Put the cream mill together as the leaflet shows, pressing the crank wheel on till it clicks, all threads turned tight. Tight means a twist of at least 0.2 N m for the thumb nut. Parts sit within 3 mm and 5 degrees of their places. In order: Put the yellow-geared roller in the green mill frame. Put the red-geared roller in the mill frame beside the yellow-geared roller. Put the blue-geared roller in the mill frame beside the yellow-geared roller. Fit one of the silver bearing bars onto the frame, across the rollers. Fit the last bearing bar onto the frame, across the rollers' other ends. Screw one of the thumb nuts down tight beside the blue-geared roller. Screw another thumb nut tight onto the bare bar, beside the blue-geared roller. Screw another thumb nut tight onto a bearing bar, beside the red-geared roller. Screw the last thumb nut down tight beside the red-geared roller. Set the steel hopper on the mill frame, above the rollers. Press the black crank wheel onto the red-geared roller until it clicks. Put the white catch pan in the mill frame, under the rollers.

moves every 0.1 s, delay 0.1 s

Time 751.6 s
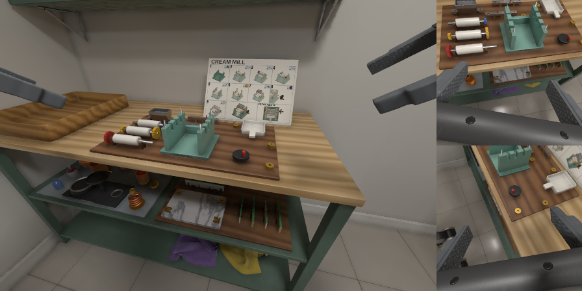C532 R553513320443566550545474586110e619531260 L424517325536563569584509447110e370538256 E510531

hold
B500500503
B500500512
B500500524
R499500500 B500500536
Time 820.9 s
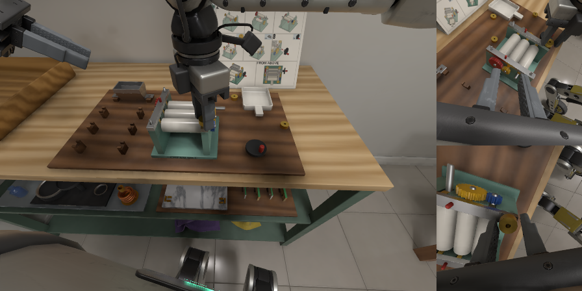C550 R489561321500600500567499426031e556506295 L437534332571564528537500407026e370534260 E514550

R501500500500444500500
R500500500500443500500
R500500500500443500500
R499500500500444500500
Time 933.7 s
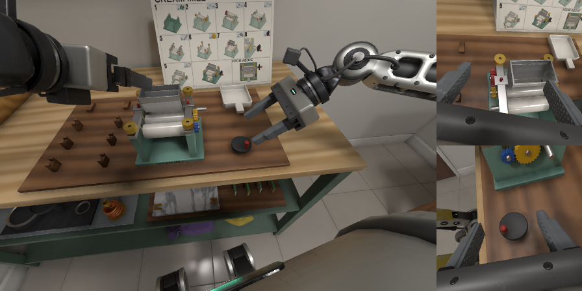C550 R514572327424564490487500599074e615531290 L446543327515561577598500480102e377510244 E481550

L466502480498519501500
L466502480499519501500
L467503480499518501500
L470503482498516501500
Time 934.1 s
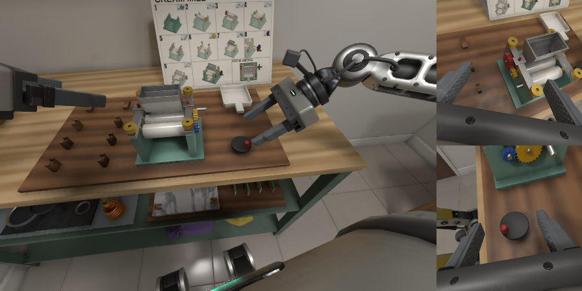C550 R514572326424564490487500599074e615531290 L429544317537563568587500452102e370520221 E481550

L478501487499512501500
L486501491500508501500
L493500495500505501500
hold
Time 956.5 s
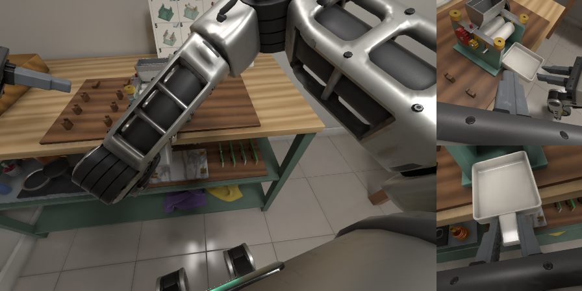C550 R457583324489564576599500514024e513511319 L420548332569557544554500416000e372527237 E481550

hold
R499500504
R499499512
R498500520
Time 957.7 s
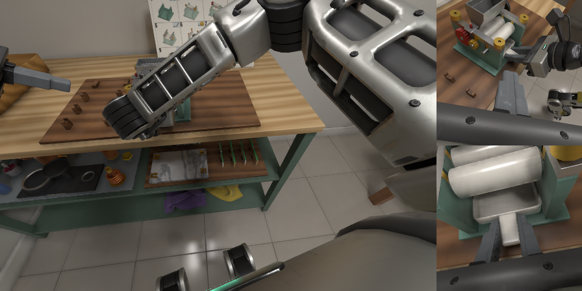C550 R452583353490564576599500513024e520513323 L420548332569557544554500416000e372526237 E481550

R499499506
hold
hold
R500501500
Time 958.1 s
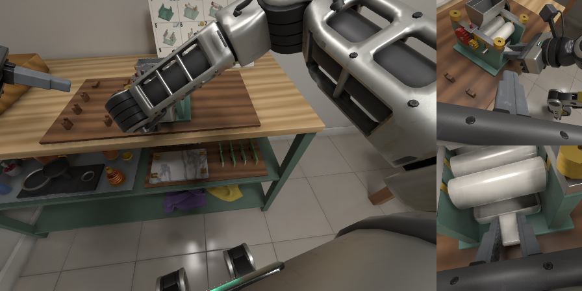C550 R452583355490564576599500513024e520513323 L420548332569557544554500416000e372526237 E481550

R500503499
hold
R500501499500500500515
hold
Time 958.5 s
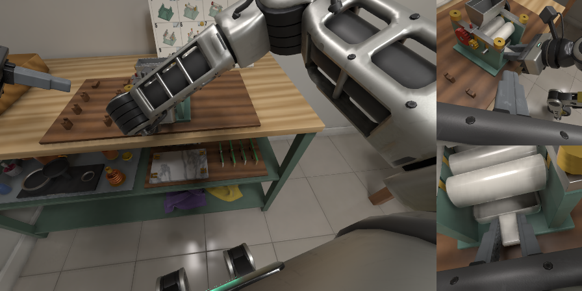C550 R452584354490563577599500513038e520514323 L420548332569557544554500416000e372526237 E481550

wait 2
R500499500
R500495499
R501490497
R503482494
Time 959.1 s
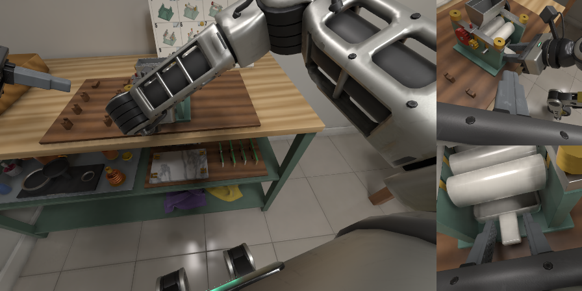C550 R452581354490563577599500513039e521513323 L420548332569557544554500416000e372526237 E481550

R507475492e509480498
R514470491e515475498
R521468491
R526470492
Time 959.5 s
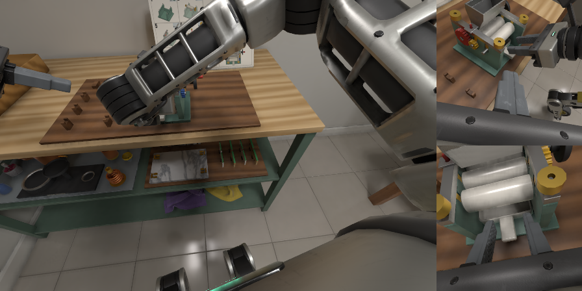C550 R457571350489563577599500514039e528503323 L420548332569557544554500416000e372527237 E481550

R527473492
R522479494
R514487496
R506494499
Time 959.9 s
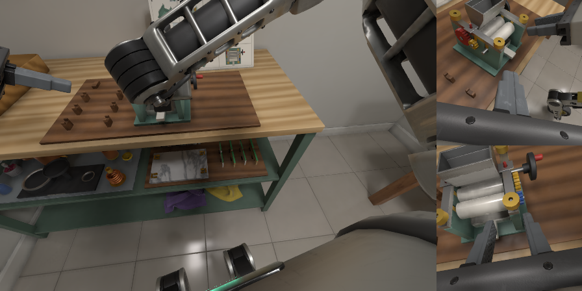C550 R467560347489563577599500514039e538497322 L420548332569557544554500416000e372527237 E481550

hold
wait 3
R500501500
hold
hold
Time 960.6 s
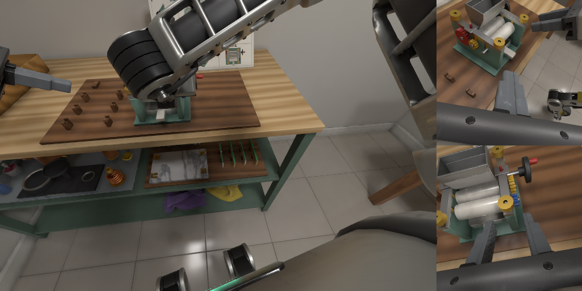C550 R468560347490564577599500513039e538497322 L420548332569557544554500416000e372527237 E481550

hold
R513493498 L500500500500500500540
R526485497500500500517e527488496 L500500500500500500540
R534480496e536485493 L501500500500500500540
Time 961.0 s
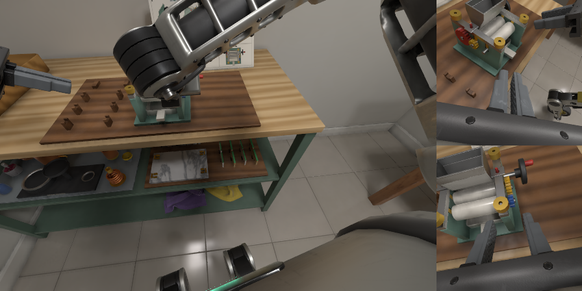C550 R474556347490563577599500513055e544494322 L420548332569557544554500416037e372527237 E481550

R536479496500500500515 L500500500500500500534
R534481497
R529484497
R517490498
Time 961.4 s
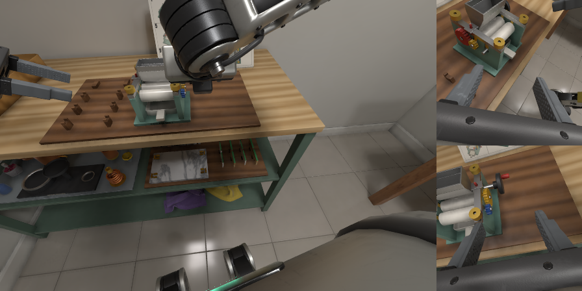C550 R490547345489563577599500514070e561490318 L420548332569557544554500416071e372527237 E481550

hold
hold
hold
hold
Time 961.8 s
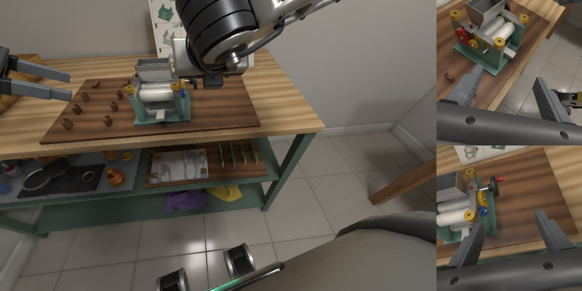C550 R490547345490563577599500513070e563490318 L420548332569557544554500416071e372527237 E481550

hold
hold
hold
hold
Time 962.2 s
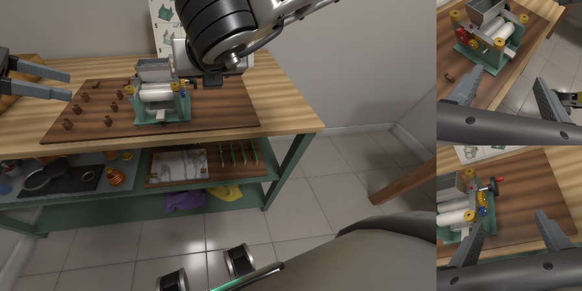C550 R490547345490563577599500513070e563490318 L420548332569557544554500416071e372527237 E481550

hold
hold
hold
hold
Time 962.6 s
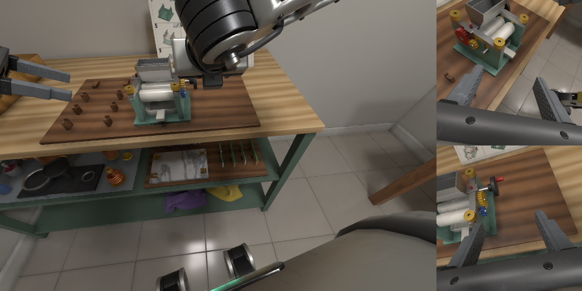C550 R490547345490563577599500513070e563490318 L420548332569557544554500416071e372527237 E481550

done
